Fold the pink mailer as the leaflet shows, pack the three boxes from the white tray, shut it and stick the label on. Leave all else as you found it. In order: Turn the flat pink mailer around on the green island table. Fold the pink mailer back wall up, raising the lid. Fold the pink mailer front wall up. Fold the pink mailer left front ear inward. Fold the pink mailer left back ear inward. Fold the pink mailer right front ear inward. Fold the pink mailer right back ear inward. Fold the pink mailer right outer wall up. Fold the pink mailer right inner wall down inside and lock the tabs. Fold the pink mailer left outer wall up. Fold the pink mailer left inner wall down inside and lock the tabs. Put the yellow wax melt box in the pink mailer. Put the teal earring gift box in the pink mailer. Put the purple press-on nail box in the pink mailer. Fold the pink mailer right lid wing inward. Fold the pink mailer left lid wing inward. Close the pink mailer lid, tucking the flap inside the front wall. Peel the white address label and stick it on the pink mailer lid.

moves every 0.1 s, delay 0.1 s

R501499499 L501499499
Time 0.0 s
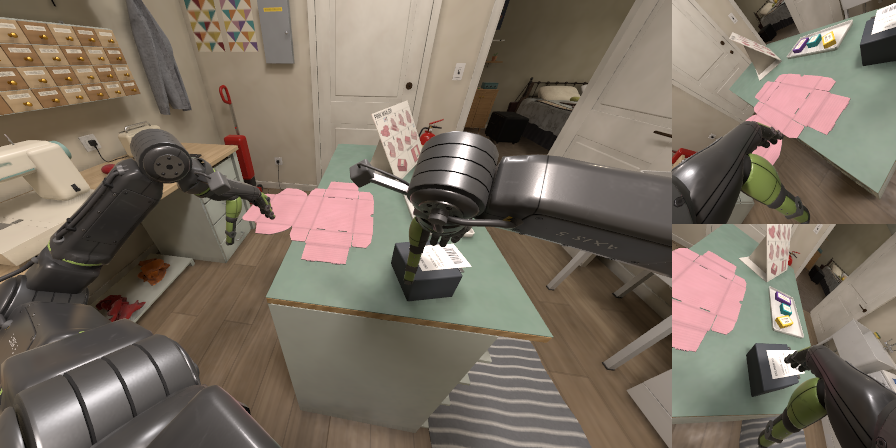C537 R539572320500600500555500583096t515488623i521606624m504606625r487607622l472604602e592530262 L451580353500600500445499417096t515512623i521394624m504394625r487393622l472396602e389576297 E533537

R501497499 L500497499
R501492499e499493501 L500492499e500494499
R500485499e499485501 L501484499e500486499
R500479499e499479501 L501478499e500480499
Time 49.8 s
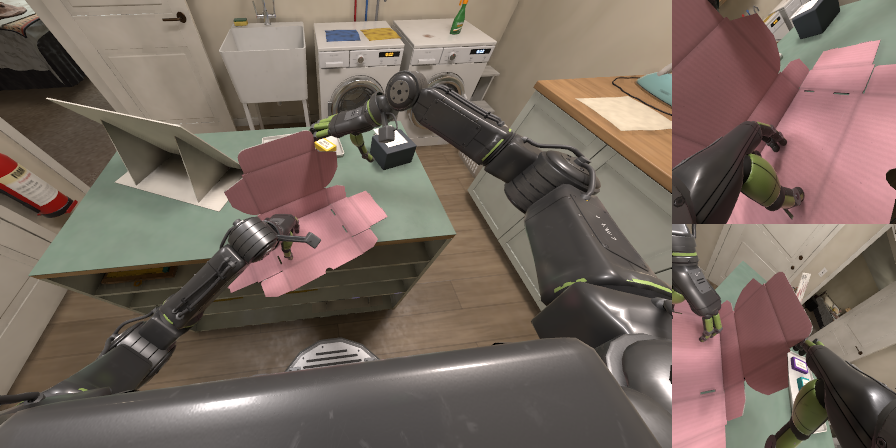C555 R505599376489598515403486522096t515464606i522632605m504630608r488631605l469625583e584566313 L470634326502600500493500400065t516491625i523409625m505412624r490460564l479461558e411616259 E494555

R510527530502503497500 Lt499504500
R513530531502504497500
R513531528502504497500i501498501
R513532523502504497500i501497502
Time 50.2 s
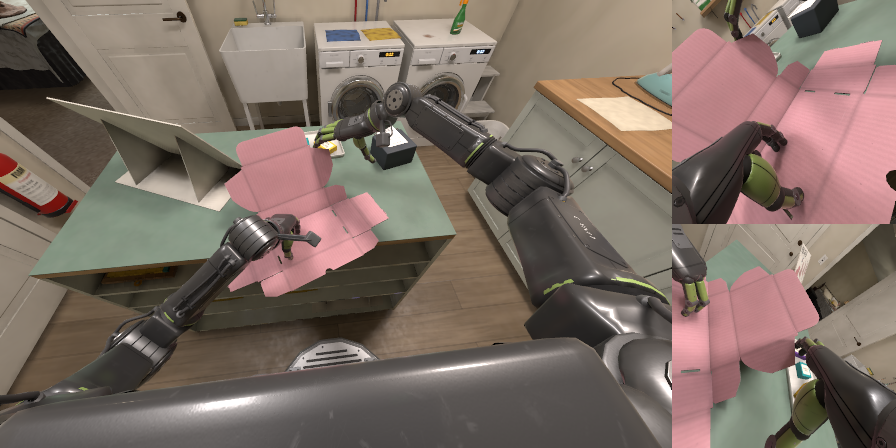C555 R510612388494598517404489528096t515464606i522634603m504630608r488631605l469625583e578570314 L470634326502600499493499400065t516491625i523410625m505412624r490460565l479461558e411616259 E494555

R512532519502503498500i501496503
R509532515501502498500i501495504
R506529512501502498500i501495505
R503523508i501494505
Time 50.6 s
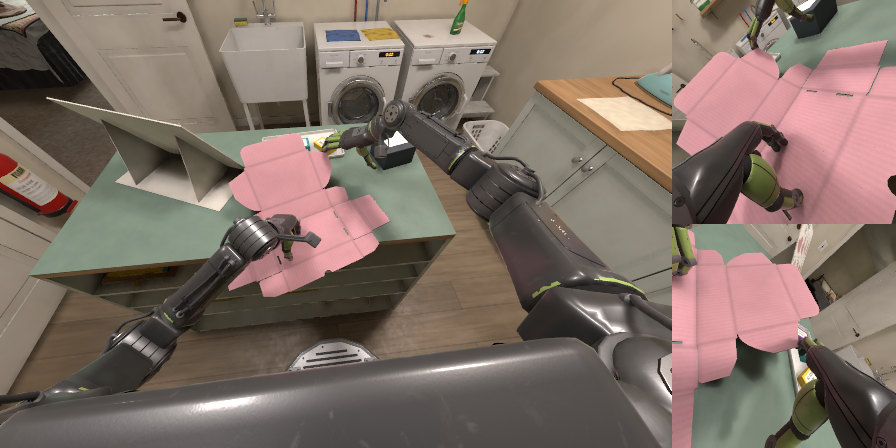C555 R513624395496598519406490531096t515464606i521633604m504630608r488631605l469625583e571574315 L471634326502600499492499400066t514493624i524411625m506413624r490460565l479461558e411616259 E494555

R502516504i502494505
Ri502494505
Ri503494505
R502502498
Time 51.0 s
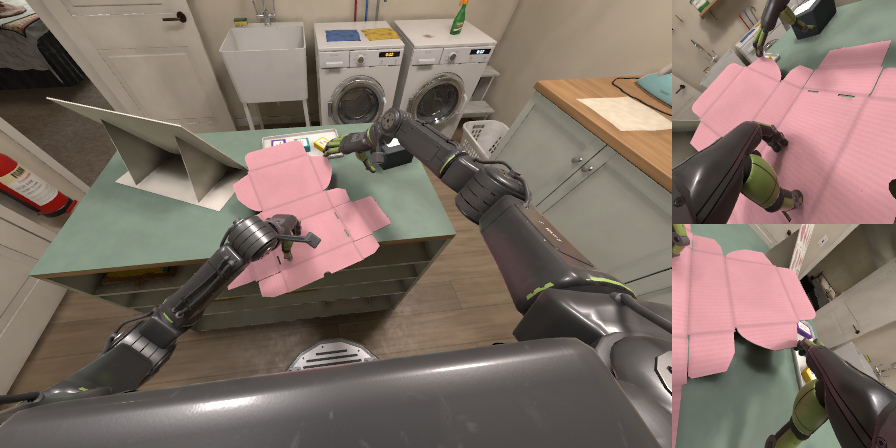C555 R513626396496598519406490532096t515464606i520630607m504630608r488631605l469625583e569575315 L471634326502600499492499400066t514493624i524412625m506414624r490460565l479461558e411616259 E494555

Ri503495504
R503502499i504495504
R506500502
R510495503
R516489502e509491502
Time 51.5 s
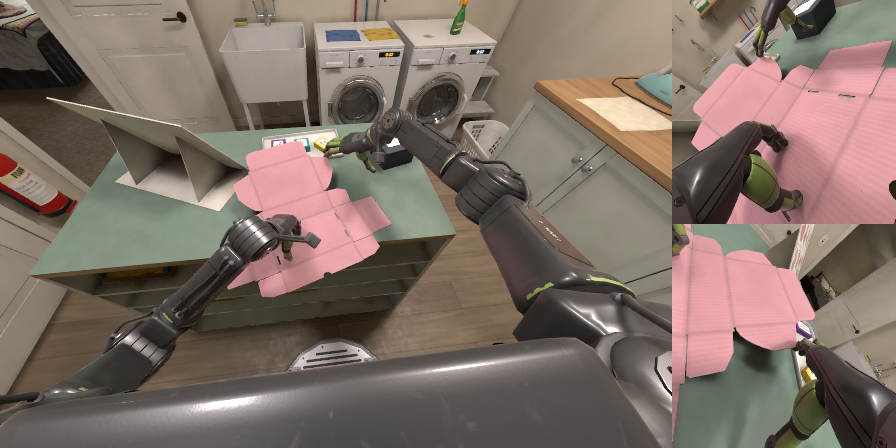C555 R514626397496598519406490531096t515464606i522628609m504630608r488631605l469625583e569575315 L471634326502600499492499400066t513493624i524412625m506414624r490460565l479461558e411616259 E494555

R520482498i501500500
R522478489500501500500i498503497
R520479478499504500500i498504497
R518488468498508501500i498503497
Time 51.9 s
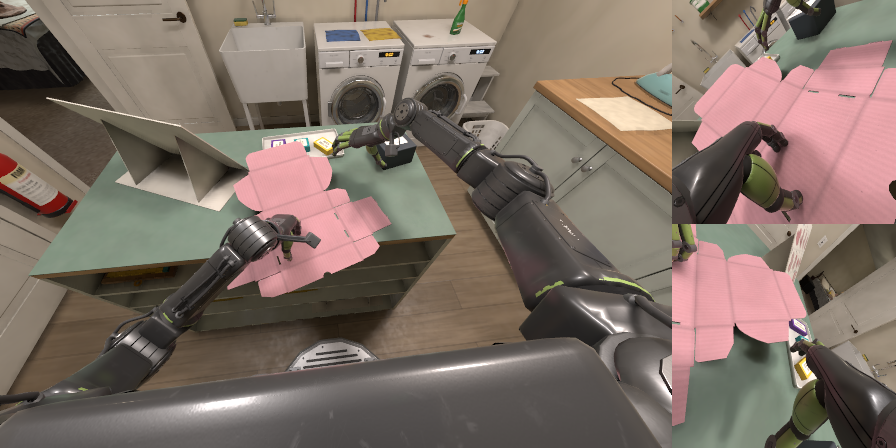C555 R522618394497598519406491532096t515464606i523627609m504630608r488631605l469625583e582571312 L471634326502600499492499400066t513493624i524412625m506414624r490460565l479461558e411616259 E494555

R515497461498511502500
R512504456497514503500
R509506453496516504500
R508508452496517504500e535498472
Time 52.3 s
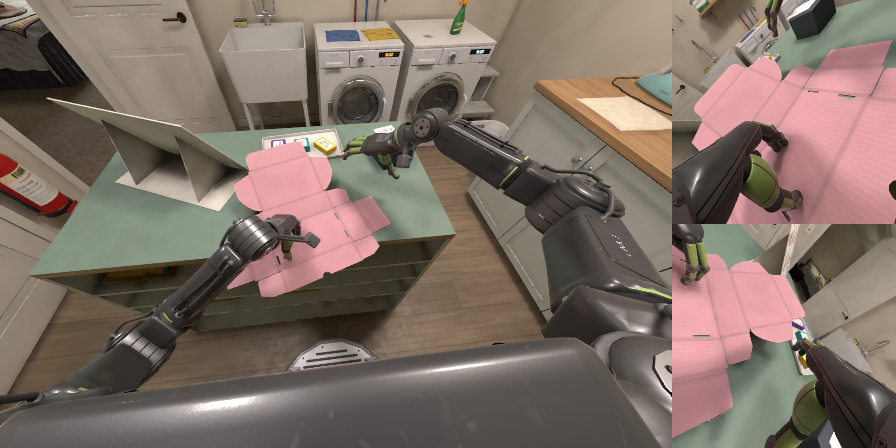C555 R529618376497599517414489550096t515464606i521629607m504630608r488631605l469625583e602572300 L470634326502600499492500400066t513493624i524412625m506414624r490460565l479461558e411616259 E494555

R508509453496517504500
R509508453496517504500
R509508454496517503500
R508508456496517503500
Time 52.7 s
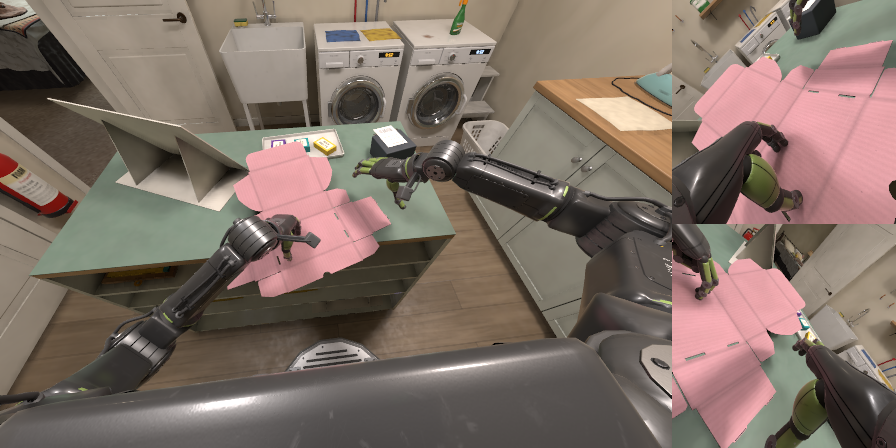C555 R533622353496599513432488573096t515464606i521629607m504630608r488631605l469625583e614573288 L470634326502600499492499400066t513493624i524412625m506414624r490460565l479461558e411616259 E494555

R507507461496515503500
R505505471497511502500
R503503482498506501500
hold
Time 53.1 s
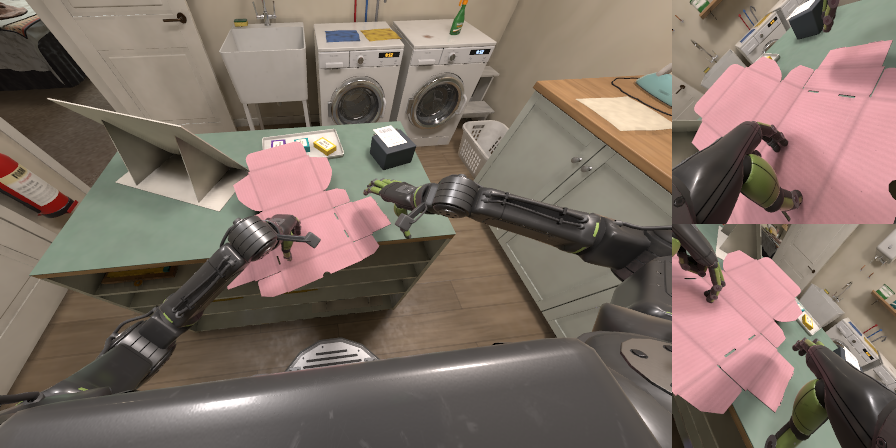C555 R536624340494599510446488583096t515464606i521629607m504630608r488631605l469625583e619573280 L470634326502600499492499400066t513493624i524412625m506413624r490460565l479461558e411616259 E494555

R500500499499501500500
hold
hold
hold
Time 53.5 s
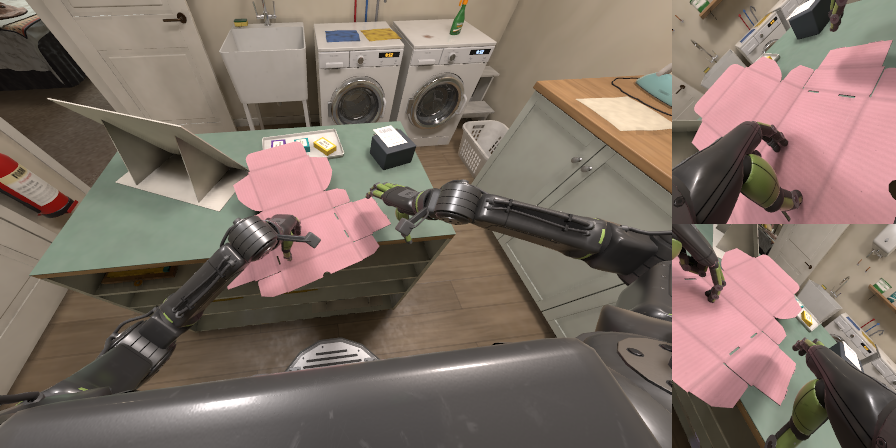C555 R536624339494599509447489584096t515464606i521629607m504630608r488631605l469625583e619573280 L470634326502600499492499400066t513493624i524412625m506413624r490460565l479461558e411616259 E494555

hold
R498501501
R498502502
hold
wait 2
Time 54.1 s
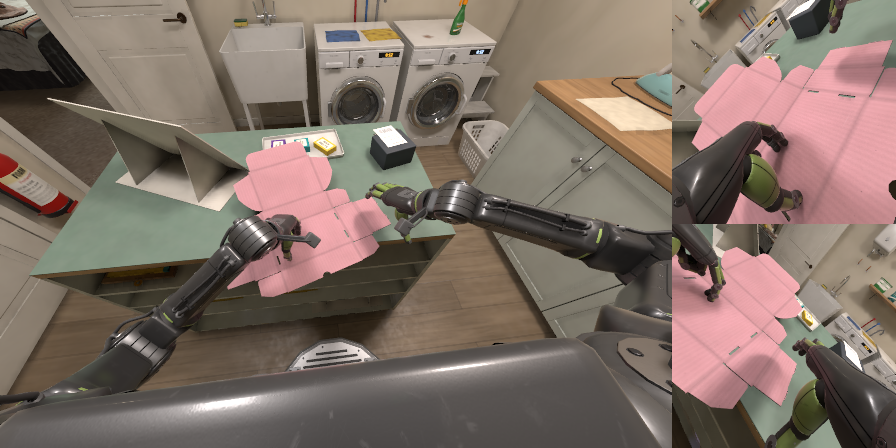C555 R536625339494599509447489584096t515464606i521629607m504630608r488631605l469625583e619574280 L470634326502600499492499400066t513493624i524412625m506413624r490460565l479461558e411616259 E494555

Rt506504503i500501500
Rt536527511i501505497m500502501r499502499
Rt561560504i503509494m500513499r498503500l498500500
Rt561590484i505511492m500519496r497510496l495499501
Rt525603463i504507495m500517495r496509496l493498501
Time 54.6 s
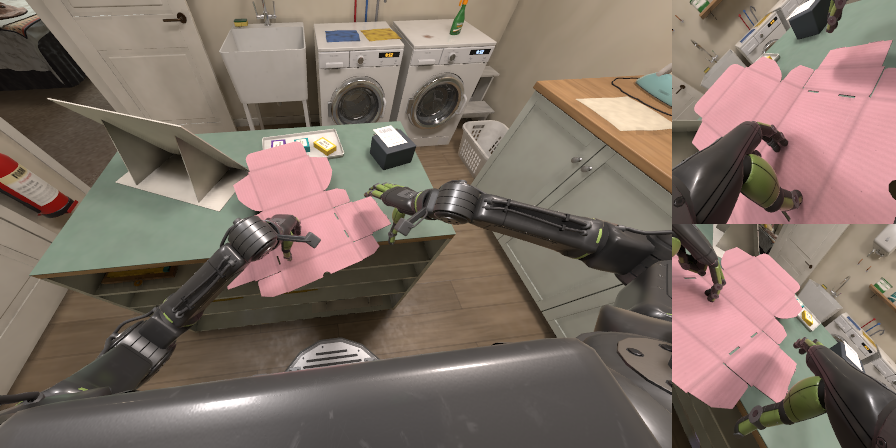C555 R536625339494599509447489584096t575516612i524638601m504643607r486635604l467625584e619574280 L470634326502600499492499400066t513493624i524412625m506413624r490460565l479461558e411616259 E494555

Rt487586461i502503497m500507498r497509494l493498501
Rt473552476i501502498
Rt480521490m500502498r499503498
Rt488507499
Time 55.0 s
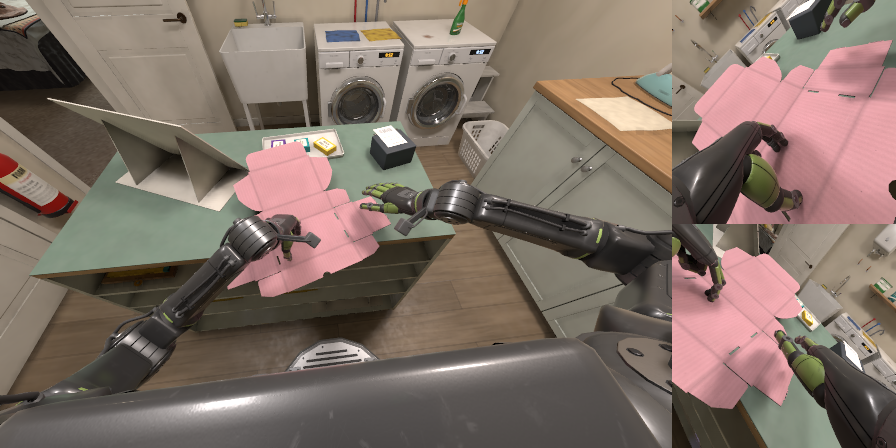C555 R536625339494599509447489584031t563601574i527643597m504651604r483644598l460623585e619574280 L470634326502600499492499400066t513493624i524412625m506413624r490460565l479461558e411616259 E494555

R499503500t492503501
R499508499
R499517498t497501500
R499526498
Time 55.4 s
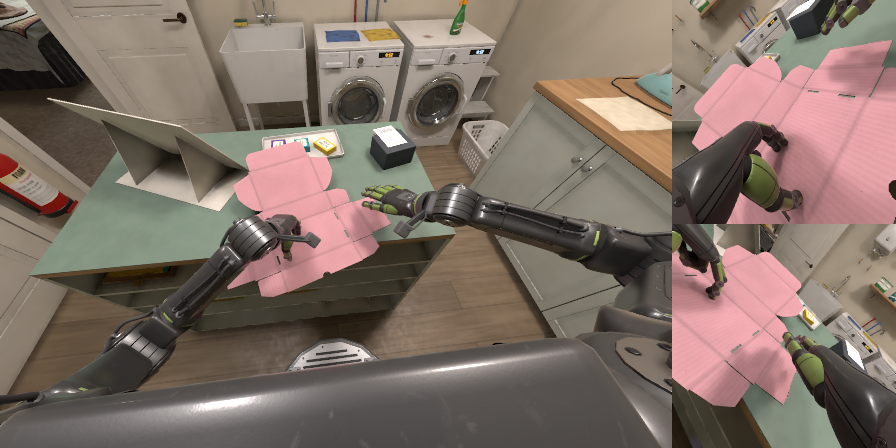C555 R536629339494599509447489584030t555604575i527643597m504653602r482645598l460622585e618575279 L470634326502600499492499400066t513493624i524412625m506413624r490460565l479461558e411616259 E494555

R499531498e497510499
R498531498
R498525499
R499520499
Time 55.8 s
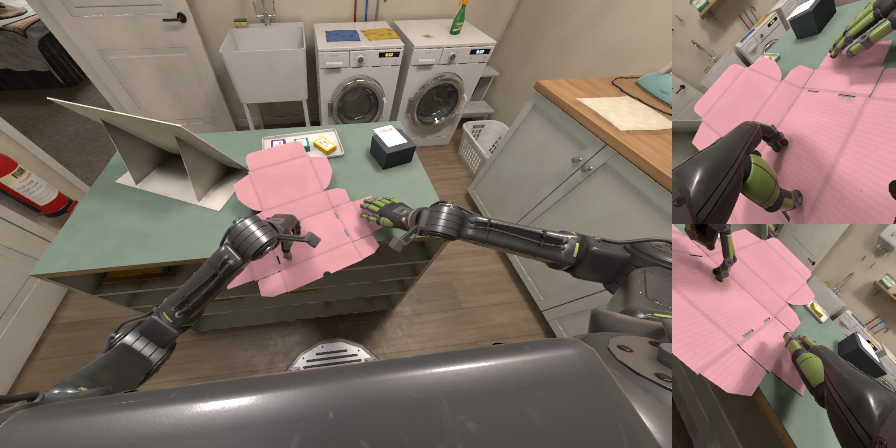C555 R536642338494599509447489584029t555604574i527643597m504653602r482645598l460622585e617580279 L470634326502600499492499400066t513493624i524412625m506413624r490460565l479461558e411616259 E494555

R499514500
R499509500
R500506500m501499502
hold
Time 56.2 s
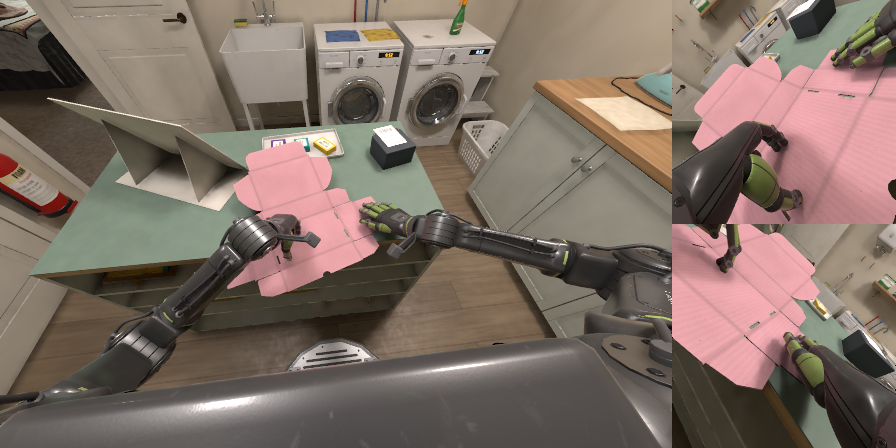C555 R536645338493599511447487584031t555604574i527644596m504656599r482646597l460622585e616582278 L470634326502600499492499400066t513493624i524411625m506413624r490460565l479461558e411616260 E494555

hold
Rm501497504r500499501
R499504501 L499510497
R499504500m501496505 L499508497
R500504497497501498500r500498502 L499509497497501500500
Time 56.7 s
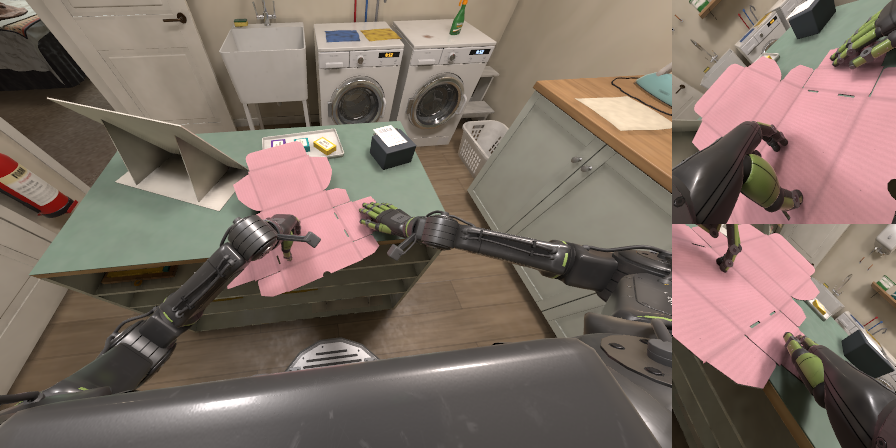C555 R536645338493599512447486584031t555604574i527644596m504656598r482646596l460622585e616582278 L470634326502600499492499400068t514494625i524411625m506412624r490460565l479461558e411616260 E494555

R501503493497502498500i500499502 L499511497497503500500
R503503487497505499500m501495506 L500510497497505501500
R504504481497507499500 L501509496497507501500
R505504476497509499500i500499501m501494507r500497503 L503507495497509500500
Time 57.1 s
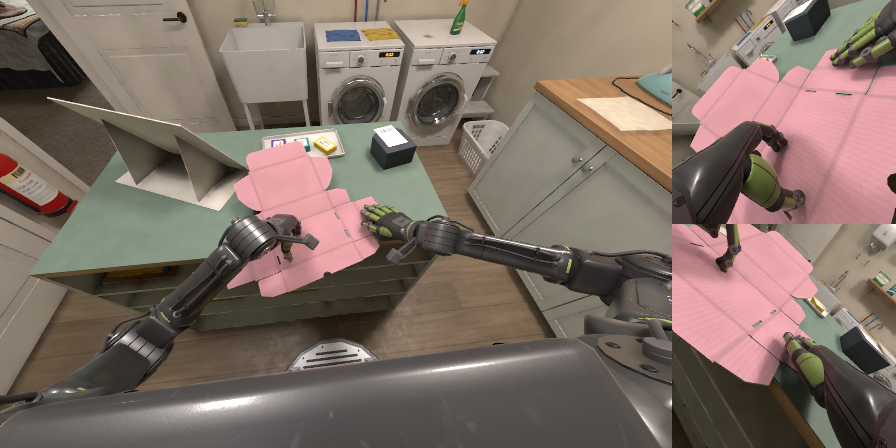C555 R537645333494599512452487587032t555604574i527645596m505657598r482646596l460622585e618583274 L471634325502600499486499401068t517494625i523411625m506413624r490460565l479461558e410615259 E494555

R506504473497510499500i500498502m501493508 L503506495496510500500
R506504472497511498500m500492509r500497504 L504506496497511501500
R506504472497511498500i500499501m500491510r500497504 L504506497497512501500t499501499i501500500m501497501r500500501l500500501
R505504474497510499500i499498502m500490510 L504506497497511500500t500501500
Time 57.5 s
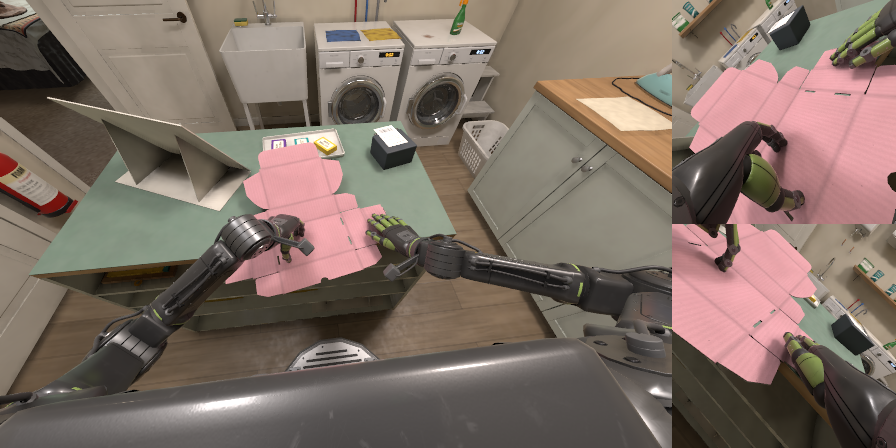C555 R539645323496599513466487593031t555604574i527644596m505656599r482645597l460622585e620585269 L472634324501600498471499404068t515495625i523411625m506414624r490460565l479461559e407614260 E494555

R504505477497509499500m500490511 L503506498497509500500m501496502
R502505483497507499500i499498502m499489511 L502506498498506501500m501495502
R502505488496505499500 L501506498498504501500i501499501
R502505492m499489511 Lm500493502
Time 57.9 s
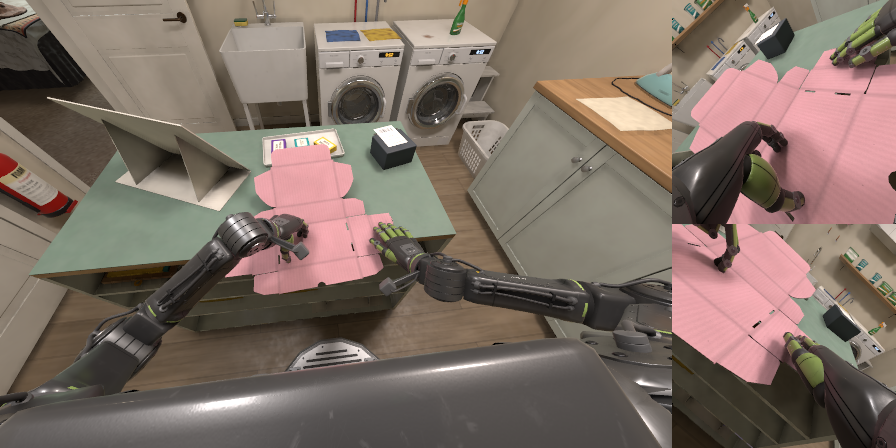C555 R539645317497599514475486596030t555604574i527643597m505655600r483645598l460622585e619587266 L473634324501600499462499408068t515496625i524411625m506414624r490460566l479461559e406613260 E494555

hold
Rm498489511 L501507499m500493502
R502505497r499497503 Lm500492502
R502504497m498489512 L501506499m500491502
R502500497i500499502e501495504 L501502499
R502495498m498488512 L499497499i500499499m500490502
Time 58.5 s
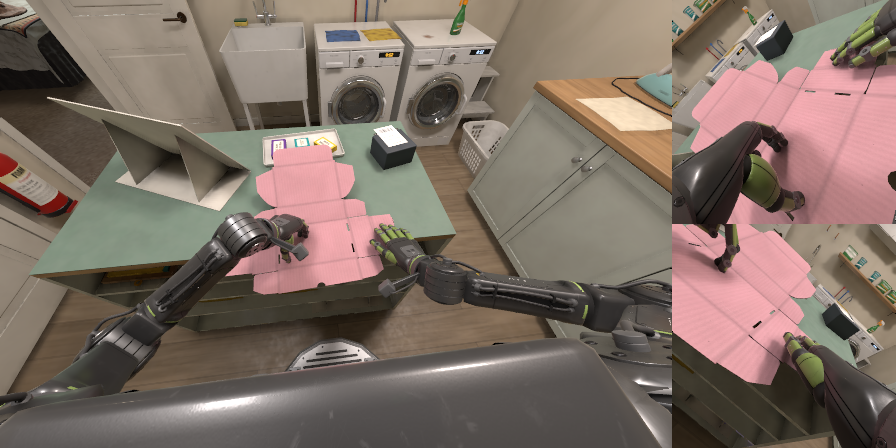C555 R539644316497599513475487596030t555604574i526643598m504654601r482644599l460622585e620587267 L473634324501600498461499408070t515496625i524411626m506412626r490460566l479461559e406612260 E494555

R501487505497498499500i501500500m499488511 L494489499497499500500
R499479514498495499500i501501498r500502498 L485482498497496500500
R497476526499491498500m499493506 L473482495497492500500m500504499
R495477536501488498500i500501499m500504496 L462486492497489500500m500506499
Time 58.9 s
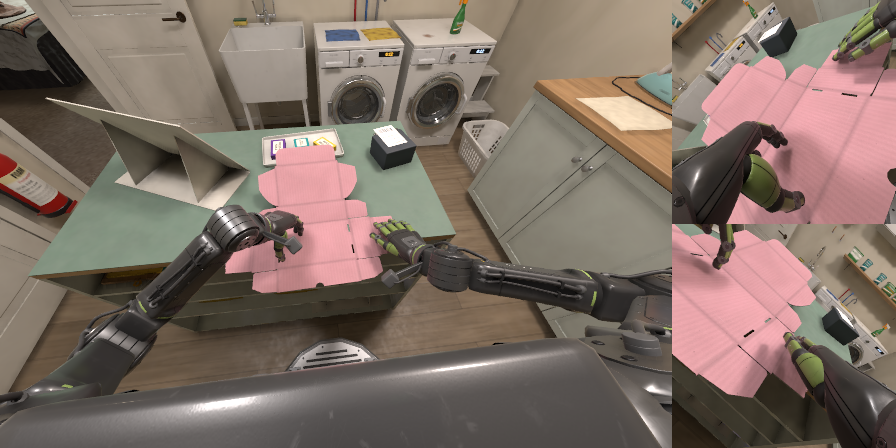C555 R538636324498599511466489593024t555604574i527643597m503642613r482644598l460622585e620582270 L464627322501600494469494405073t515496625i524410625m506406626r490460566l479461559e402610260 E494555

R495478542502486498500m501508493 L454489491497487500500m500506499
R495479545502484498500m501509492 L452490492497487500500i500501500m500503499
R494479546502484498500m501506494 L454491492497487500500
R494480546502484498500m500504496 L458492492497488500500
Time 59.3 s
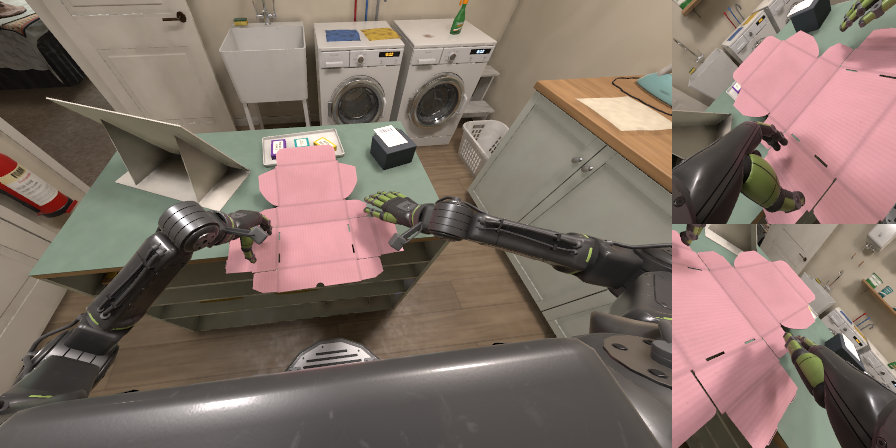C555 R537629341498599513447488584028t555604574i527644597m504651604r482644598l460622585e618578279 L447624319503599490486491401070t515496625i524411625m506410625r490460566l479461559e391605251 E494555

R495480545502484498500 L467494494497490501500
R495480545502484498500 L478496496498493501500
R495482545502484498500 L490498498
R495484545503484498500
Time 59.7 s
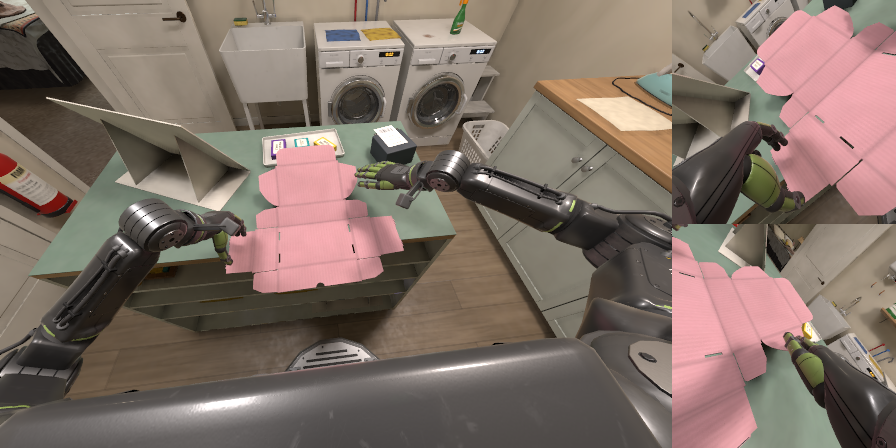C555 R535620364498599515426489566030t555604574i527644597m504653602r482644598l460622585e611574291 L437622317503599488497488401070t515496625i524411625m506410625r490460566l479461559e386601247 E494555

R494488546503484498500
R494493547502484497500
R493500546502483497500 L500499499
R492505544503484498500
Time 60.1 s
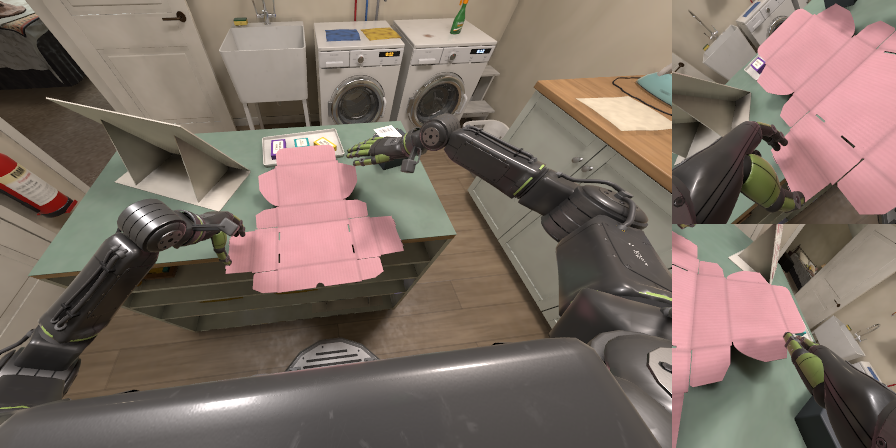C555 R532618385497599517412490546030t555604574i527644597m504653602r482644598l460622585e596573303 L437622317503599488497488401070t515496625i524411625m506410625r490460566l479461559e386601247 E494555

R491509537503486498500
R491512531502488498500
R493512525502490498500
R495509519502492498500
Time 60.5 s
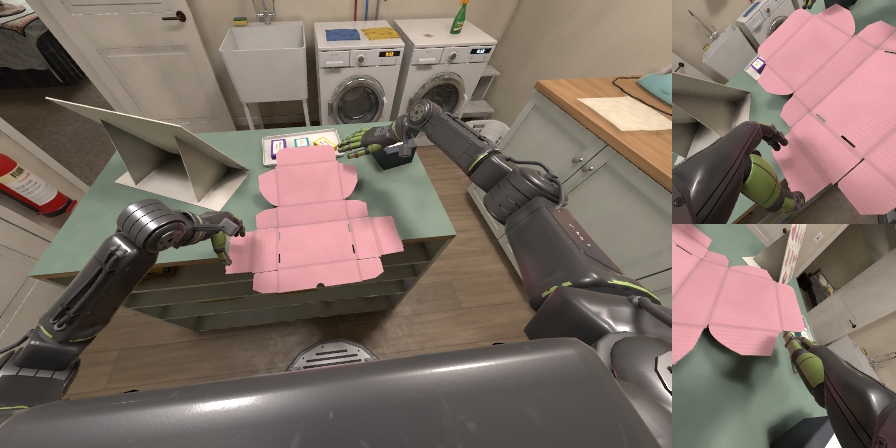C555 R528623397496598518405490531030t555604574i527644597m504653602r482644598l460622585e575573313 L437622317503599488497488401070t515496625i524411625m506410625r490460566l479461559e386601246 E494555

R498506511502495499500
R500502503501498499500
hold
hold
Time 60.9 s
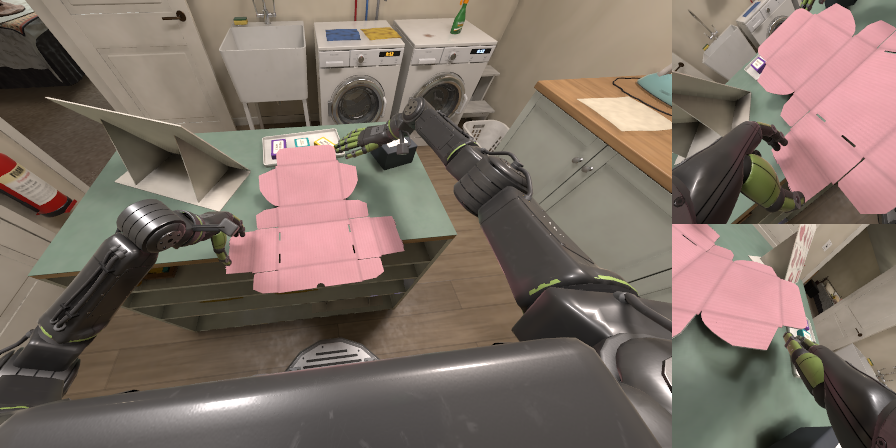C555 R527624401496598519404491526030t555604574i527644597m504653602r482644598l460622585e567571316 L437622317503599488497488401070t515496625i524411625m506410625r490460566l479461559e386601246 E494555

hold
hold
hold
R502499497
hold
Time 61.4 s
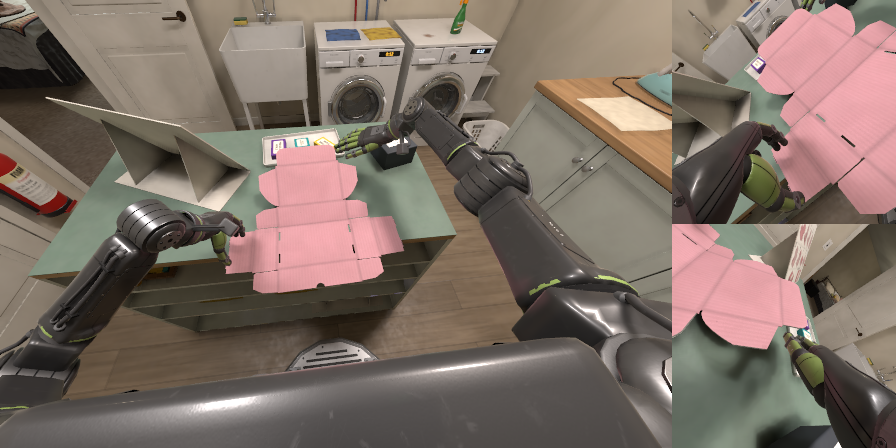C555 R528624400496598519404491526030t555604574i527644597m504653602r482644598l460622585e568571316 L437622317503599488497488401070t515496625i524411625m506410625r490460566l479461559e386601246 E494555

hold
hold
R500498498
Rt506497501i499499501
Rt526476511i498496504m500496503r501500500
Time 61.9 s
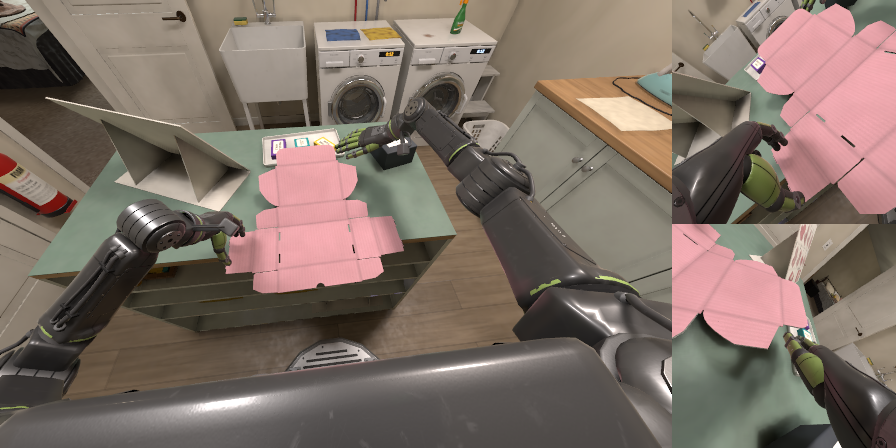C555 R528624400496598519404491526030t555604574i527644597m504653602r482644598l460622585e568571316 L437622317503599488497488401070t515496625i524411625m506410625r490460566l479461559e386601246 E494555

R501499498t529443527i496494505m500492504r502498501l502501500
Rt506411539i496491507m500482506r504491505l506500501
Rt462397531i496490506m500483503r504489505l508500501
Rt433411507m500490500r503493503l507501499
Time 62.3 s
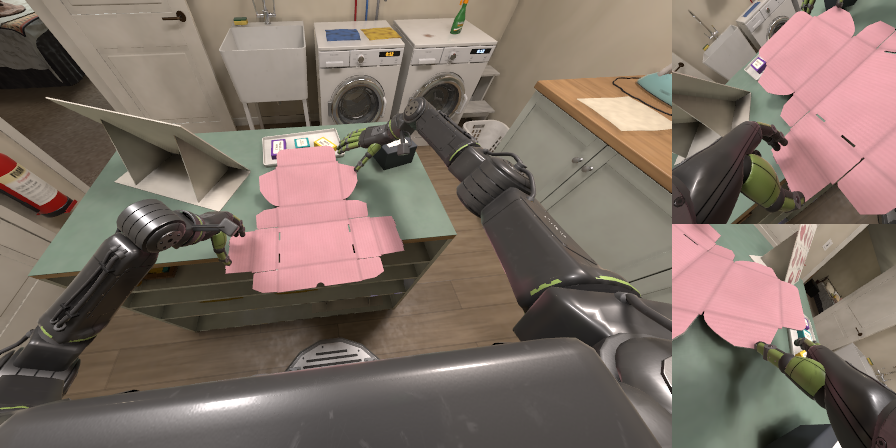C555 R528624400496598519404491526096t572520614i522634605m504636609r486636603l465623585e569571315 L437622317503599488497488401070t515496625i524411625m506410625r490460566l479461559e386601246 E494555

Rt447446494m500494499r502496501
Rt471474489r501497501l502502498
Rt490491494l501501499
Rt499496496
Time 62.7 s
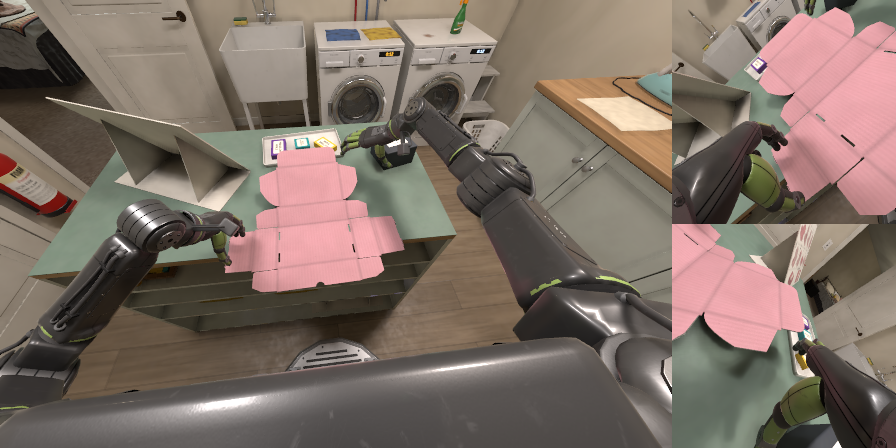C555 R528624400496598519404492526096t519465610i521630607m504630608r487631604l468625584e569571315 L437622317503599488497488401070t515496625i524411625m506410625r490460566l479461559e386601246 E494555

Rt496499497
Rt498500499
hold
hold
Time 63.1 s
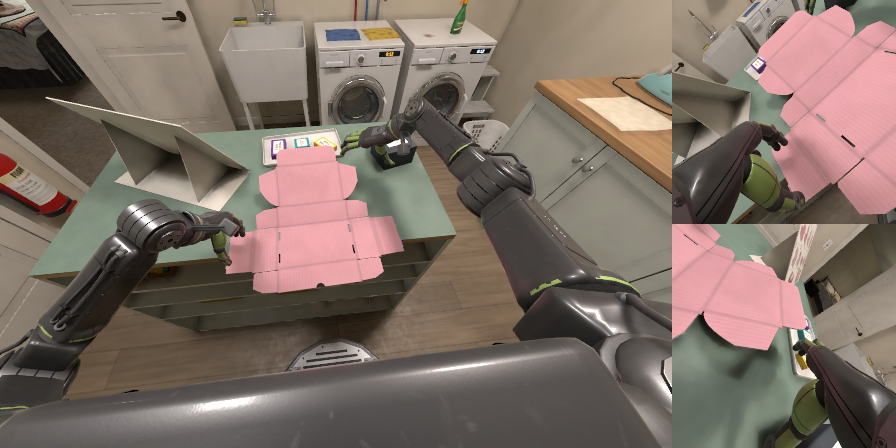C555 R528624400496598519404492526096t515464606i521630607m504630608r487631605l469625583e569571315 L437622317503599488497488401070t515496625i524411625m506410625r490460566l479461559e386601246 E494555

R500505498 L500502499
R500511498 L500505499
R501514498 L500510499
R501511499 L501514499
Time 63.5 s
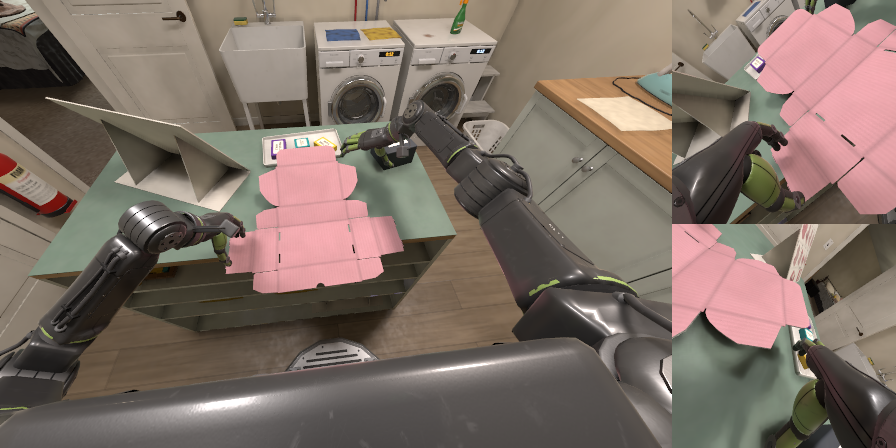C555 R528628400497598519404492526096t515464606i521630607m504630608r487631605l469625583e567573315 L437625317503599488497488401070t515496625i524411625m506410625r490460566l479461559e387602245 E494555

R500506498 L501514499
R500501498 L501512499
L500508499
L500505498
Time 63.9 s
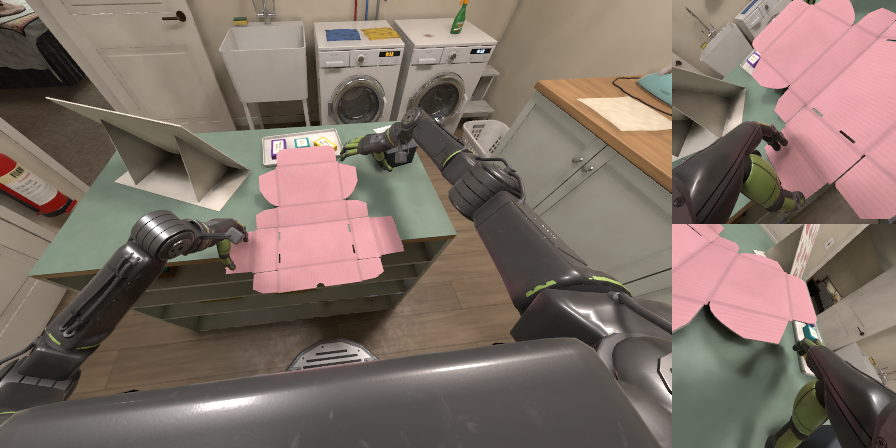C555 R528631400497598519404492526096t515464606i521630607m504630608r487631605l469625583e566573315 L437630317503599488497488401070t515496625i524411625m506410625r490460566l479461559e387603242 E494555

L500504499
L501504500
L501504499
L500503499
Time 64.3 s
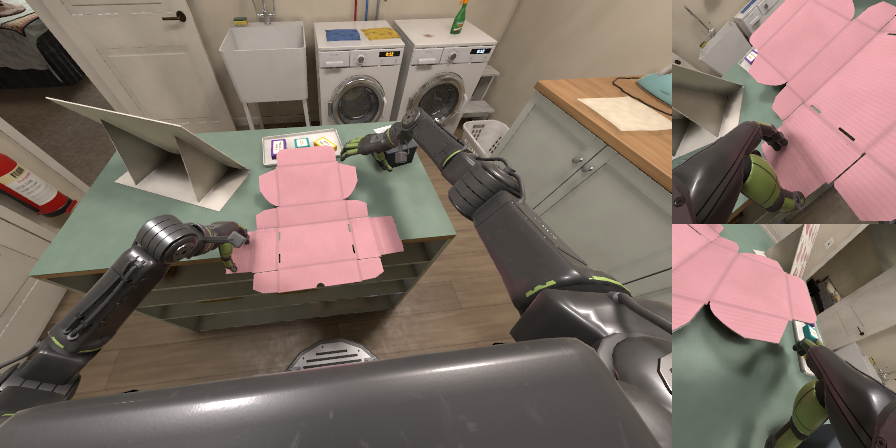C555 R528630400496598519404491526096t515464606i521630607m504630608r487631605l469625583e566573315 L437633317503599488497488401070t515496625i524411625m506410625r490460566l479461559e387603242 E494555

L500504499
L500505498
L500505498
L500505498
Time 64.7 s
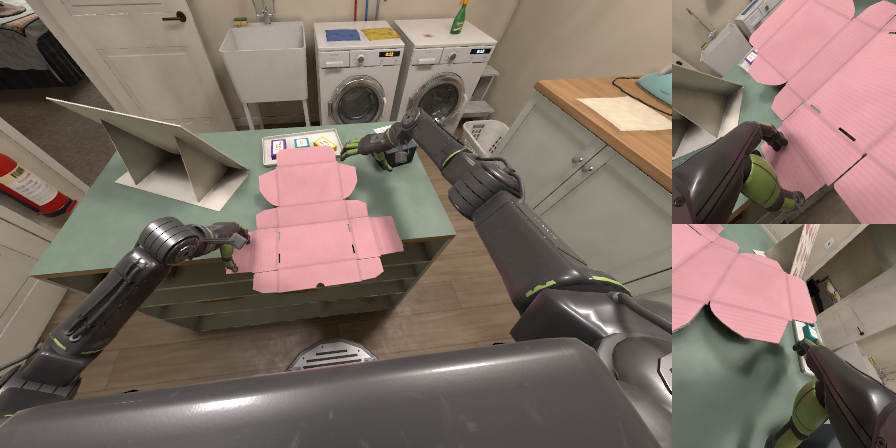C555 R528630400496598519404491526096t515464606i521630607m504630608r487631605l469625583e565573316 L436633318503599489497489401070t515496625i524411625m506412624r490460566l479461559e387604241 E494555

Lm500498502
L500505497
Li500499501
hold
Lm500496502
Li500499500m500496502
hold
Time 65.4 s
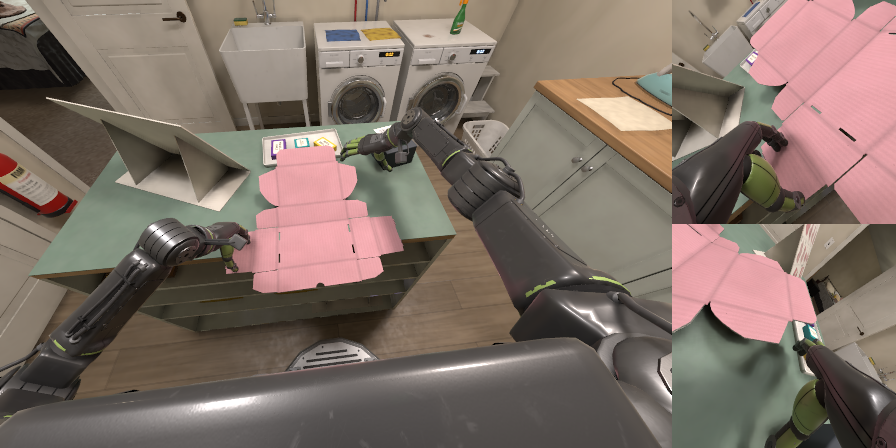C555 R528630400496598519404491526096t515464606i521630607m504630608r487631605l469625583e565573316 L437633318503599490497490401069t515496625i524411626m506412625r490460566l479461559e387604241 E494555

R499499500 Lm500496502
Li500499499m500495502
Li500500499
hold
Lm500494502
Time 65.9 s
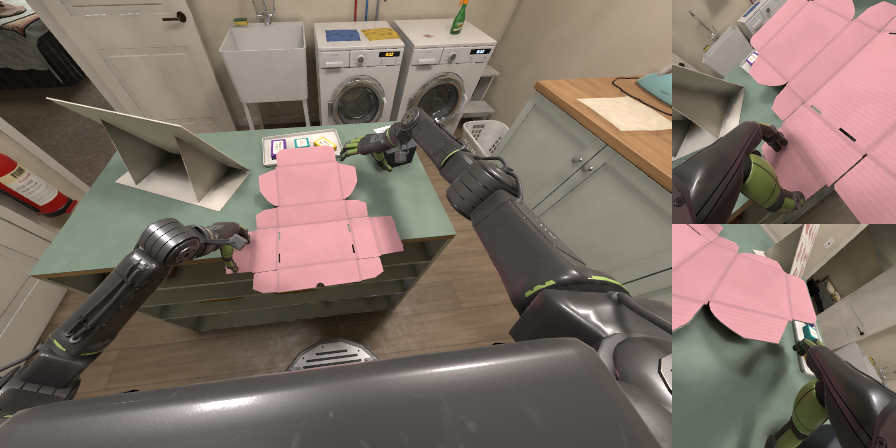C555 R527630401496598519404491526096t515464606i521630607m504630608r487631605l469625583e564573316 L436633318503599490497490401069t515496625i524411625m506412625r490460566l479461559e387604241 E494555

L500507497
L500508497499500500500m500493502
R497499499 L500510497500500500500
R493499498 L500513496502500500500
R485500496 L500514496502500500500m500491502
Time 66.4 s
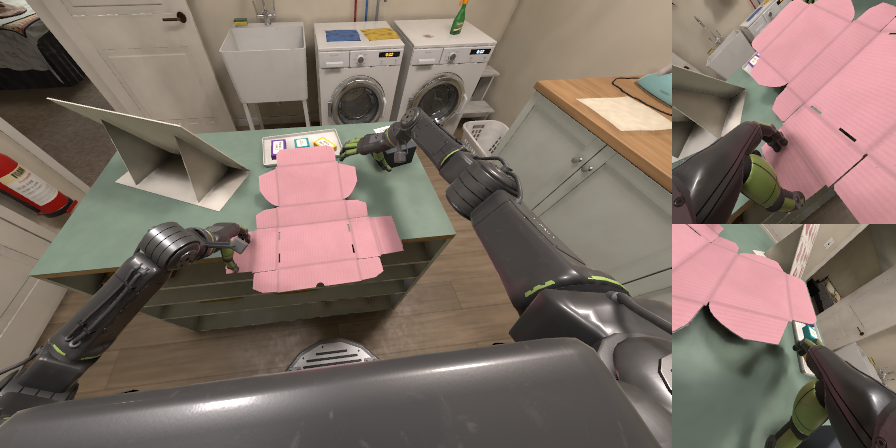C555 R526630401496598519404491526096t515464606i521630607m504630608r487631605l469625583e564573316 L436634318502600496497496400069t515496625i524411625m506413625r490460566l479461559e387604239 E494555

R477502495 L500514496500500500500
R472502495 L500514496m500490503
R470501495e495500499 Lm501489503
R475496494 Lm501489503
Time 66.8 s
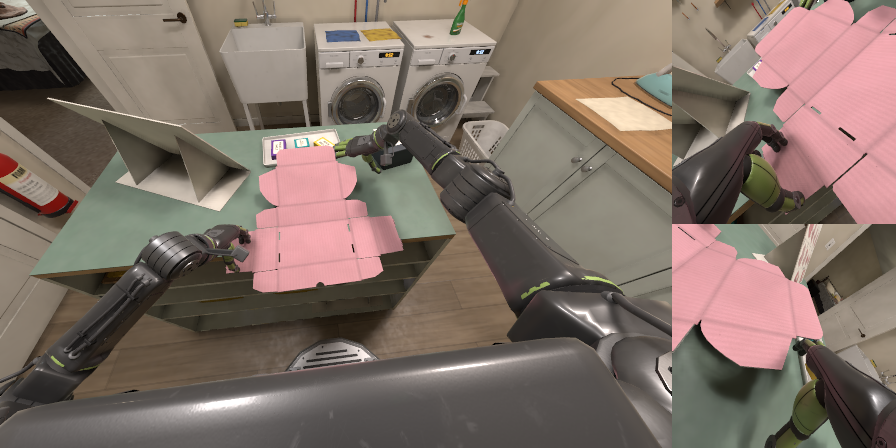C555 R513631398497598519404492526096t515464606i521630607m504630608r487631605l469625583e561575316 L437634318501600500497500400069t515496625i524411625m506413624r490460566l479461559e387604237 E494555

R482487493 Lm501488503
R490480492
R494474490500499501500 Lt499500500m501487503
R492471487500498501500 Lm501486503
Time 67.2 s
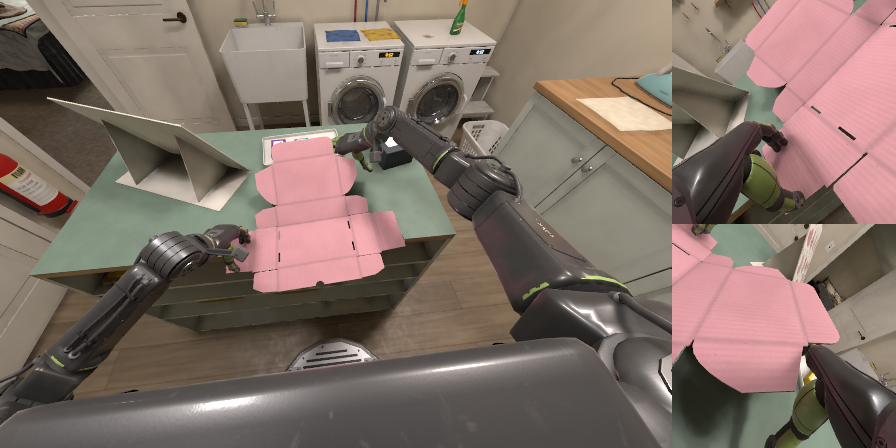C555 R509622394496598519404491525096t515464606i521630607m504630608r487631605l469625583e567573316 L436634318501600500497500400069t515495625i524411625m506413624r490460566l479461559e387604237 E494555

R486469484499498502500
R480470481498497502500 Lm501485503
R477472479498497502500
R474473476499496502500 Lt500501499m502484502
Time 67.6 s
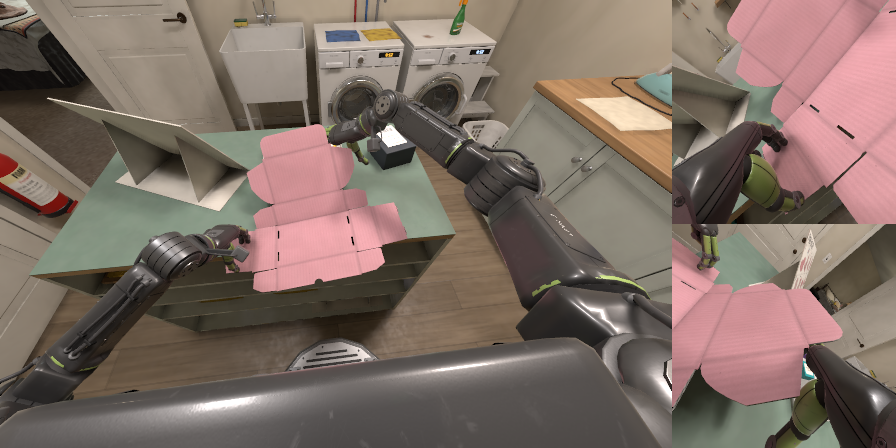C555 R502610387492598517403488522096t515464606i521630607m504630608r487631605l469625583e571569316 L436634318501600500497500400068t515495625i524411625m506413625r490460566l479461559e386604237 E494555

R476475473499496501500
R479476472499497501500e508490500
R482477471499497502500e509490500 Lt500501500m502483502
R488478470498496502500 Lt500500501
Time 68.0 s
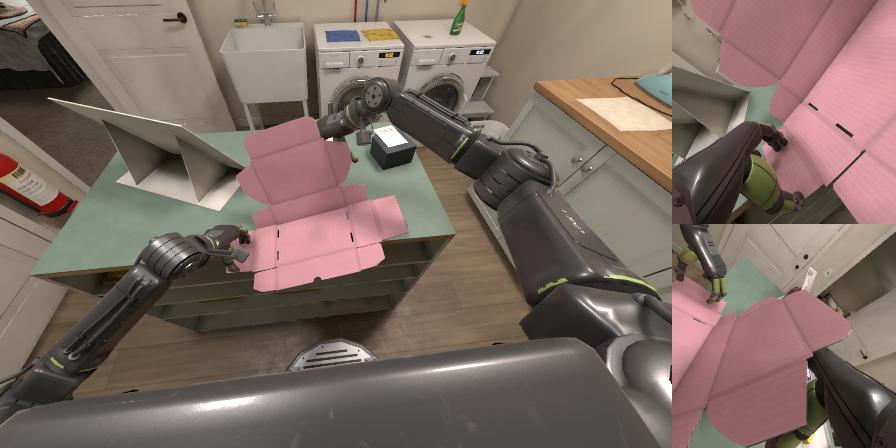C555 R492600375489598515402486517096t515464606i521630607m504630608r487631605l469625583e575566316 L437634318501600501497501400070t515496624i524411625m506412625r490460566l479461559e387604237 E494555

R495481469498496502500 L500513498495500499500
R500484474499497502500
R502489482499498501500t501499499
R502494490
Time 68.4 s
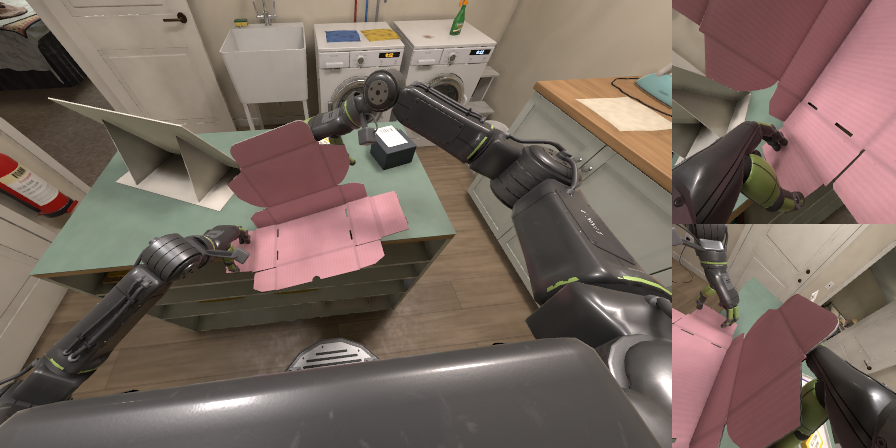C555 R491593363486598513402484512096t515464606i521630607m504630608r487631605l469625583e581565315 L436634318501600501497501400070t515496625i524411625m507411625r490460566l479461559e387604237 E494555

hold
R500500500 Lm501484503
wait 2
Rt500500501 Lt501500499m501484502
hold
